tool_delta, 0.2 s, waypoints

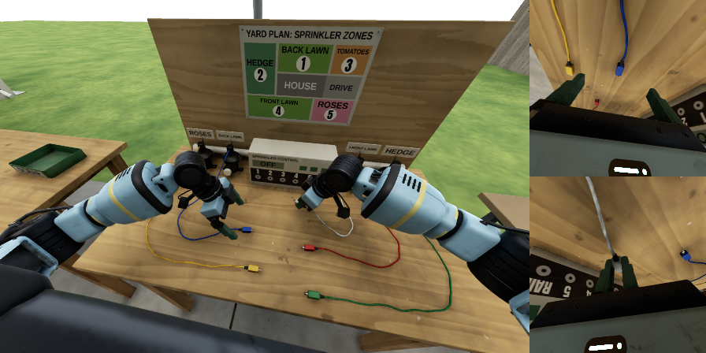R 123 474 368, -30 91 28, -66 1 -75, 15. L -86 460 302, 41 91 -2, 6 0 100, 110. Base. Camera 543, 0 69 72, 100 0 0

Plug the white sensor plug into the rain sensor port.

R503486490508500517485 L500500500 B500500500
